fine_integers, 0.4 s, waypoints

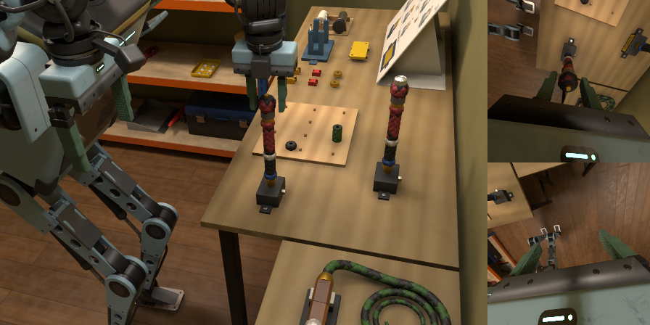R 382 -387 368, 0 0 -100, 0 -100 0, 110. L 524 -68 243, 1 0 -100, 100 4 1, 45. Base. Camera 750 -844 741, -27 74 -62, 95 29 -7
38192,-38684,36820,31416,1,16,11000,52379,-6786,24294,21693,22634,59,4466,0,0,0

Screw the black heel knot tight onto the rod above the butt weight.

38190,-38673,36824,31419,-4,19,11000,52404,-6735,24293,22303,22029,-20,0,-15,-68,-7
